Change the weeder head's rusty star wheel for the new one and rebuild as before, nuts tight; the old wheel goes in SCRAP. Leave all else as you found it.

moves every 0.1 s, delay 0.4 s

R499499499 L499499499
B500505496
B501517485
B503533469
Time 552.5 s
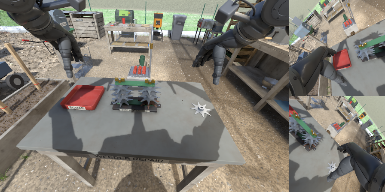C540 R552544337500600500482500598096t515488623i521606624m504606625r487607622l472604602e618535284 L441542339500600500518500402096t515512623i521394624m504394625r487393622l472396602e390528271 E490533

B505547456
B506556449
B507559447
R501499499 B506554450
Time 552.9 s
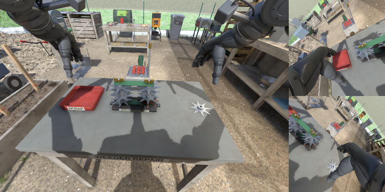C540 R551544337499600500482500598096t515488623i521606624m504606625r487607622l472604602e617535285 L441541339499600500518500402096t515512623i521394624m504394625r487393622l472396602e388528269 E490533

B505545458
B503531470
B502515486
hold
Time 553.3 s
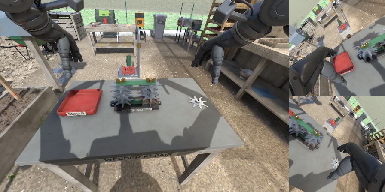C540 R551543337500600500482500598096t515488623i521606624m504606625r487607622l472604602e620535287 L441542339501600500518500402096t515512623i521394624m504394625r487393622l472396602e392529269 E490533

hold
hold
L498499498
hold
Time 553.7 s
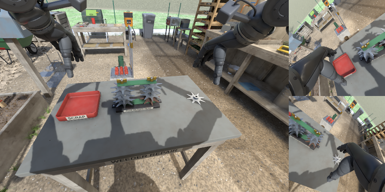C540 R553544337500600500482500598096t515488623i521606624m504606625r487607622l472604602e620535283 L442542339500600500518500402096t515512623i521394624m504394625r487393622l472396602e392528271 E490533

hold
hold
hold
E501500
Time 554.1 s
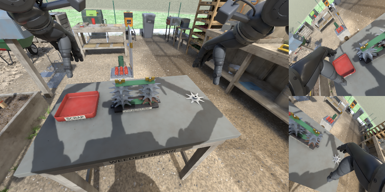C540 R552544337500600500482500598096t515488623i521606624m504606625r487607622l472604602e618535283 L441541339500600500518500402096t515512623i521394624m504394625r487393622l472396602e389528271 E490533

E511501
E527502
E536503
E529503
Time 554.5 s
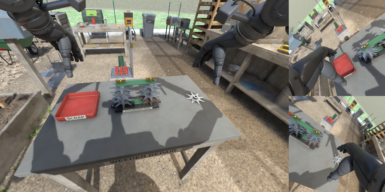C540 R552544337500600500482500598096t515488623i521606624m504606625r487607622l472604602e618535284 L441542339500600500518500402096t515512623i521394624m504394625r487393622l472396602e390528271 E490533

hold
hold
hold
hold
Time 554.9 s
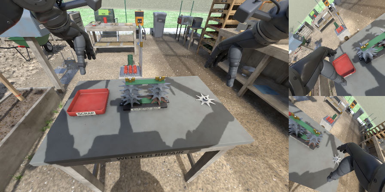C541 R562544332500600500491500600096t515488623i521606624m504606625r487607622l472604602e623535272 L452541344500600500509500400096t515512623i521394624m504394625r487393622l472396602e394528281 E495533

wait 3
Lr500502500
Li501500500m501500500r500520501l501508504
Li502500500r501551487l503537506
Li502500500m502500500r502562457l507561486
Lr502541448l506553460
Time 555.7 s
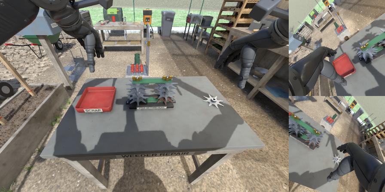C541 R566543329500600500495500600096t515488623i521606624m504606625r487607622l472604602e624535267 L457541346500600500505500400096t515512623i521394624m504394625r487393622l472396602e396528285 E497534

Lr502514463l504526456
Lr501501487l500503474
Ll500500492
Lr500500496l501499495
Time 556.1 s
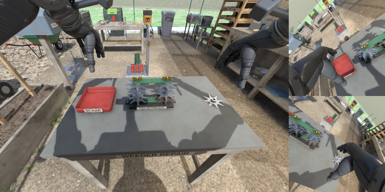C541 R566543329500600500495500600096t515488623i521606624m504606625r487607622l472604602e624535267 L457541346500600500505500400096t515512623i523395624m506394625r489456593l476449599e396528285 E497534

Rr500499500
Ri501500500m501500500r500480501l501492504 Lr500500498l500499497
Ri502500500m502500500r501448487l503463506 Lr500500499l500500499
Ri502500500r502438457l507439486
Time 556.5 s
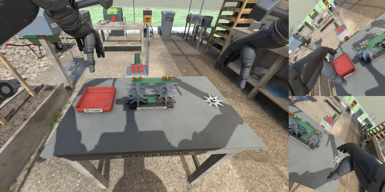C541 R566543329500600500495500600096t515488623i521606624m504606625r487607622l472604602e624535267 L457541346500600500505500400096t515512623i523394624m506394625r490460570l479462563e396528285 E497534

Rr502459447l506447460
Rl504474456
Rr501499488l500497475
Rr501500498l500500492
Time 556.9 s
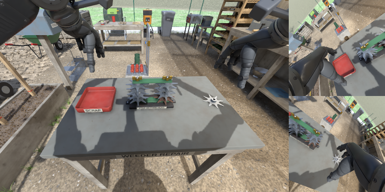C541 R566543329500600500495500600096t515488623i523605624m505606625r488566616l474578609e624535267 L457541346500600500505500400096t515512623i523394624m506394625r490460566l479461560e396528285 E497534

R498499500t500502501i500494501m500497500r500500497l501501495 L501499500t500497501i501506501m500503500
R491500507500499501500t500508501i500492501m500492500 L509501505500501498500t500492501i501508501m500508500
R483502517500498503500t500511501i501493501m500489500 L519504512500503496500t500490501i500507501m500511500
R474504529499496505500t500507501i501495500m500495500l500500499 L531508520500504493500t500494500i500505500m500505500
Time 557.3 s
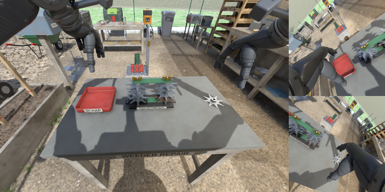C541 R566543329500600500495500600096t515488623i523606624m506606625r490540570l478539564e624535267 L457541346500600500505500400096t515512623i523394624m506394625r490460566l479461559e396528285 E497534

R467506537499495507500t500501500i500499500 L540510526500505492500t500499500i500501500
R463506540499495508500t500506501i500496500m500497500r500501499l500500499 L546511528500506491500t500493501i500505500m500503500r500499499l500500499
R462506540500495508500t500501500i500499500m500498500 L547510528500506490500t500498500i500501500m500502500r500499500l500500501
R462505540500495507500t500505500i500497500m500497500r500500499 L547510528501506490500t500495500i500502500m500502500l501500500e533509517
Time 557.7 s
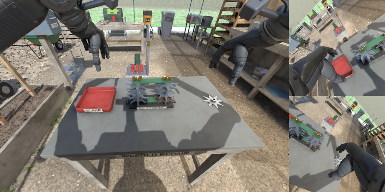C541 R562544334497600500493500600085t515497624i524597626m506597625r490540566l479539560e623534270 L462542349503600499502499400085t515503624i524403626m506403625r490460566l479461559e399528287 E497534

R462506540500495507500t500498500i500501500m501500500r500500501 L545509527501506490500t500502500i500499500l500500501e535507516
R462506541500496508500t500498500r500500501 L537508523501505492500i500499500
R464506539500496508500 L527506517500504494500
R468504533500496506500 L515502509501502496500
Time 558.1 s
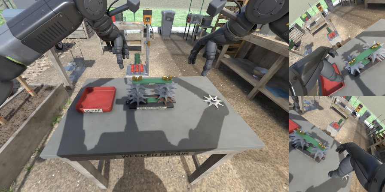C541 R547547350487599497486501599079t515500625i524594626m506595625r490541566l479539559e614534281 L480547360516599498495498400079t515499625i524406626m506405625r490460565l479461560e410532295 E497534

R476502524501497504500 L505500502
R486500512501499503500
hold
hold
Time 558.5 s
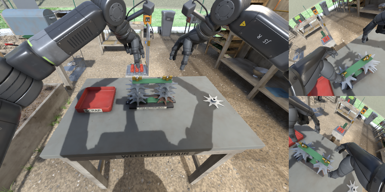C541 R532550366478597494480501598081t515499625i524595626m507595625r490540566l479539559e601535293 L495550369525597496488499401081t515501625i524406626m506405625r490459566l479461560e422535299 E497534

hold
hold
hold
hold
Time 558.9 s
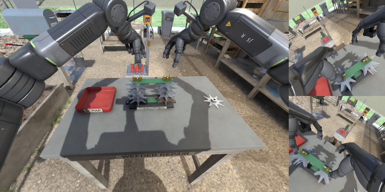C541 R528550371475597494478500597081t515499625i524595626m507595625r490540566l479539559e595536297 L495550369526597497488500401081t515501625i524406626m506405625r490459566l479461560e423535300 E497534

R499498498 L498497498
R499497498
hold
hold
hold
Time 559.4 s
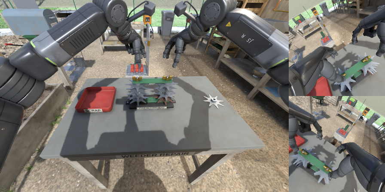C541 R528551371475597494478500598081t515499625i524595626m507595625r490540566l479539559e595536297 L495551369526597497488500401081t515501625i524406626m506405625r490459566l479461560e423536300 E497534

R499506500 L500506498
R499514500 L501514498
R500523500 L500523499
R500526500 L500527500
R501526500e505509499 L500527500
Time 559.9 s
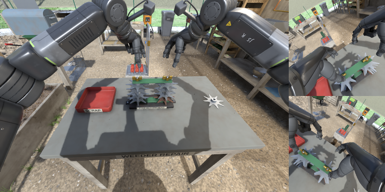C541 R528550370475597494478500598081t515499625i524595626m507595625r490540566l479539559e595536297 L495550369526597497488500401081t515501625i524406626m506405625r490459566l479461560e423535300 E497534

R501524501 L500524501
R501520502500499500500 L501520502
R501517504 L501516504
R502509507 L502510506
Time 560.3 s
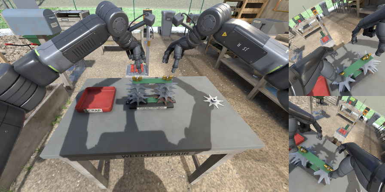C541 R528558371475597494478500598081t515499625i524595626m507595625r490540566l479539559e597540297 L496558369526597497488500401081t515501625i524406626m506405625r490459566l479461560e421540300 E497534

R502504508 L501504508
R500500509 L501500509
R499499509 L499499510500500500500
R498499510 L498498510t500499500
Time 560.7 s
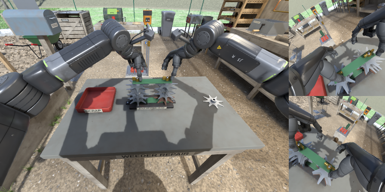C541 R528567372475597494477500597081t515499625i524595626m507595625r490540566l479539559e599544297 L496567371526597497488500401081t515501625i524406626m506405625r490459566l479461560e421545301 E497534

R498499511t499505500 L498499511t500496500
R498498511t499509501 L497498511t499492501
R498498511t498513502 L496498512t498488502
R497498513t498515502 L495498513t498485502
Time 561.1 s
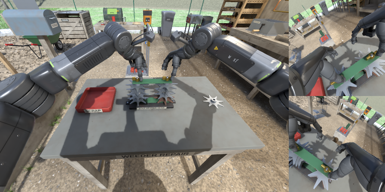C541 R529569376475597494477500597085t516495624i524595626m507595625r490540566l479539559e596544298 L497569375526597497488500401085t515505624i524406626m506405625r490459566l479461560e424546302 E497534

R495498513t497518502 L493499513t498482502
R488498513t498521502 L486498513t497479502
R481497510t499521502 L478497512t496476502e491495498
R477498501t501514501 L474497505t494478501
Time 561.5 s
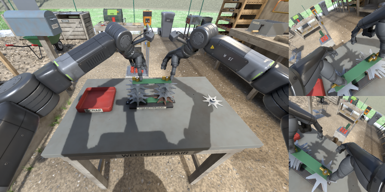C541 R528569380475597494477500597092t517488623i524595626m507595625r490540566l479539559e593545301 L497569378526597497487500401092t517512622i524406626m506405625r490459566l479461560e426546304 E497534

R478497491t503507500 L477498493t495489500
R484495481t502497500 L484495482t498501500
R492496477t501490500 L491495478t501510500
R501498478t501490500 L500498479t502512500
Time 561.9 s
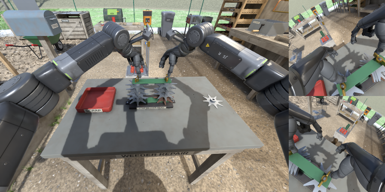C541 R525569383475597494477500597076t512504624i524595626m507595625r490540566l479539559e589544302 L493568381526597497488501401078t518498624i524406626m506405625r490459566l479461560e425545302 E497534

R508500482t501493500 L506500482
R514500487 L513500485
R518499492 L516499490t500502500
R520499498 L519499496
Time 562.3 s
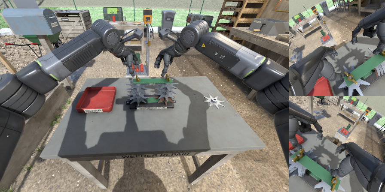C541 R519568377475597494477500597074t514506625i524595626m507595625r490540566l479539559e590543301 L487568376526597497488501401072t514492624i524406626m506405625r490459566l479461560e417546300 E497534

R519499505 L519498503
R515499513t496498499 L516499510
R510499518t495499499 L512499516t504499500
R502499520t494500500 L505499519
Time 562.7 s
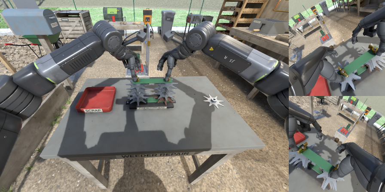C541 R523568372475597494477500597080t517500625i524595626m507595625r490540566l479539559e596544298 L491568370526597497488500401080t515501624i524406626m506405625r490459566l479461560e416546299 E497534

R494499519t494503500 L497498519t505495501
R485498514t496505501 L489498516
R480498508t498507501 L482499511t501494501e496497499
R478498500t501507501 L479499504t499494501
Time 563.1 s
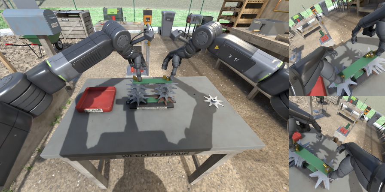C541 R529568376475597494477500597084t518496624i524595626m507595625r490540566l479539559e597544298 L496568374526597497487500401085t512505624i524406626m506405625r490459566l479461560e423545302 E497534

R479499493t503507501 L477499497t497494501
R483499485t506506501 L481499489t494496501
R488498479t507504501 L484500483t493499500
R496498477t508501501 L492499479t492502500
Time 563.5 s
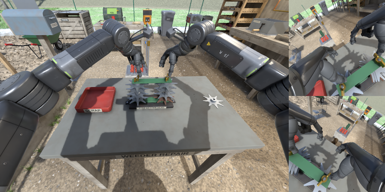C541 R525568382475597494477500597085t510495623i524595626m507595625r490540566l479539559e589543301 L494568380526597497488500401083t520504624i524406626m506405625r490459566l479461560e425545302 E497534

R504498478t508497501 L499499478t493504499
R513499483t506494500 L509498480t495507499
R518499488t503492499 L515499484t498508499
R521499497t500491499 L519499492t501509499
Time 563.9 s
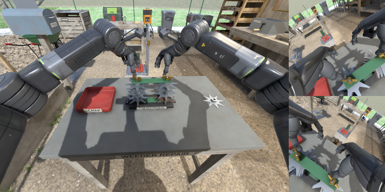C541 R519568378475597494477500597075t510505624i524595626m507595625r490540566l479539559e589543301 L487567377526597497488500401075t518495626i524406626m506405625r490459566l479461560e418545300 E497534

R520499505t497492499 L521499499t503508499
R516499513t495493499 L519499507t505506499
R511499516t493495499 L515499511t507504499
R506499512t492499499 L509498509t508501500
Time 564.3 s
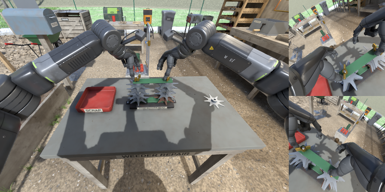C541 R523567372475597494477500597076t521504625i524595626m507595625r490540566l479539559e596544298 L489567370526597497488500401076t510497625i524406626m506405625r490459566l479461560e416546299 E497534

Rt492502500 L504498504t508498501
Rt493505500 Lt506496501
Rt495505501 Lt504495501
Rt497506501 Lt503494501
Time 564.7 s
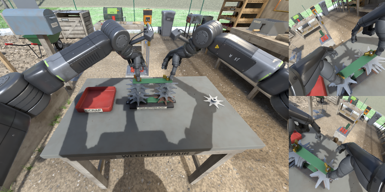C541 R529567376475597494477500597086t521494624i524595626m507595625r490540566l479539559e597544298 L496568372526597497488500401086t510507623i524406626m506405625r490459566l479461560e422545301 E497534

R500499500t498506501 Lt502494501
Rt499506501 Lt501494501
Rt500506501 Lt500494501
R497499504t500506501 L499499505
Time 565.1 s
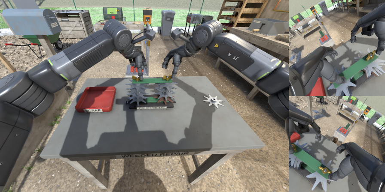C541 R529567377475597494477500597086t514494623i524595626m507595625r490540566l479539559e596544298 L497567373526597497488500401086t516506624i524406626m506405625r490459566l479461560e423545302 E497534

R493499511t501506500 L498499512t500495501
R488499514 L494499517t499495501
R483499512 L488499516
R479499504t502505501 L483499510t498494501
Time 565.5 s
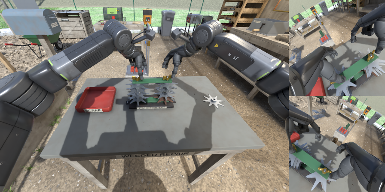C541 R530567377475597494477500597083t513497624i524595626m507595625r490540566l479539559e596544298 L497567374526597497488500401083t517503624i524406626m506405625r490459566l479461560e423545302 E497534

R478498496t503504501 L479499503t497495500e490498498
R481498488t504503501 L478499496t496496500
R485498482t505501501 L480498489t495499500
R493499478t506499501 L487499482t495502499
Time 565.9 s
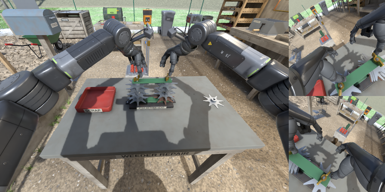C541 R526567382475597494477500597080t512500624i524595626m507595625r490540566l479539559e590544301 L495567379526597497488500401081t518501625i524406626m506405625r490459566l479461560e426545302 E497534

R502499478t505496500 L493499479t494504499
R510498481t504494500 L502499479t495506499
R516498486t502493499 L509499480t497508499
R519499493t500492499 L516498485t499509499
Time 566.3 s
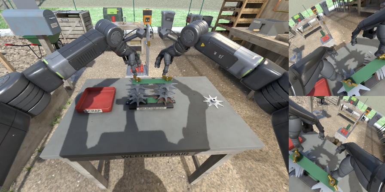C541 R519568379475597494477500597075t512505625i524595626m507595625r490540566l479539559e588543302 L488568379526597497488500401075t518495625i524406626m506405625r490459566l479461560e420545300 E497534

R521499501t498492498 L519499492t502508499
R519499509t496493498 L521499500t503507499
R515499516t494495499 L519499507t505505500
R507499519t493498499 L515498513t506503500
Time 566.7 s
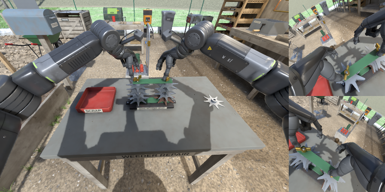C541 R522567372475597494477500597076t519504626i524595626m507595625r490540566l479539559e595544298 L488568372526597497488500401076t511496625i524406626m506405625r490459566l479461560e415546299 E497534

R499499520t493501500 L509498517t508500501
R491499517t493504500 L501498519t508497501
R484499513t495505501 L493498518t506495501
R479499505t498506501 L485499514t503493501
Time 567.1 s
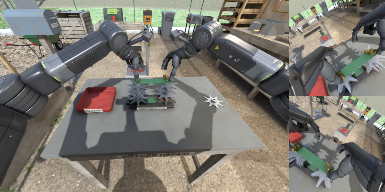C541 R529567375475597494477500597085t520494624i524595626m507595625r490540566l479539559e597544298 L495568371526597497488500401085t509505623i524406626m506405625r490459566l479461560e420546301 E497534

R478498498t501506501 L480499509t500492501
R480498489t504507502 L478499501t497492501e486499497
R483498483t506507502e503496498 L479499494t494493501
R491499478t509505502 L482499486t493495501
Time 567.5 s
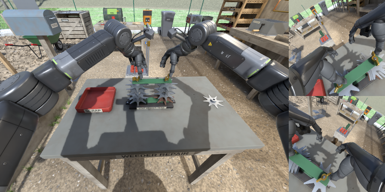C541 R526568382475597494477500597086t511494623i524595626m507595625r490540566l479539559e590544301 L496567378526597496487500401087t519508623i524406626m506405625r490459566l479461560e426545302 E497534

R498498476500501500500t510500501 L487499481t491499500
R507499479t509497500 L495499478t492502500
R514498484t506494499 L504499478t493505499
R520499492t502492499 L512499482t496508499
